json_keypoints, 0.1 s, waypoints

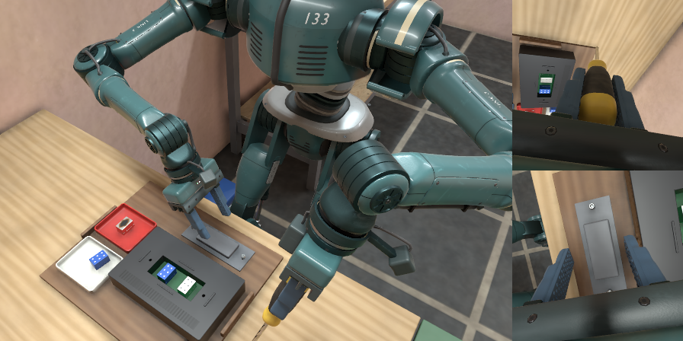R 403 18 92, -1 44 -90, 100 0 -1, 58. L 547 266 270, 36 -20 -91, 93 12 34, 29. Base. Camera 781 375 773, -58 -39 -72, -56 83 0
{"right": {"points": [404.0, -34.0, 200.2, 363.9, 18.2, 92.5, 442.3, 18.2, 91.9]}, "left": {"points": [504.4, 290.1, 379.1, 569.8, 268.5, 277.9, 524.3, 262.6, 261.5]}, "base": [0.0, 0.0, 0.000]}

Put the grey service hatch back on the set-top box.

{"right": {"points": [403.8, -34.1, 196.2, 363.9, 18.3, 88.5, 442.3, 18.1, 87.9]}, "left": {"points": [504.0, 289.9, 379.0, 556.2, 266.5, 273.1, 537.2, 264.1, 266.2]}, "base": [0.8, -0.6, 0.001]}
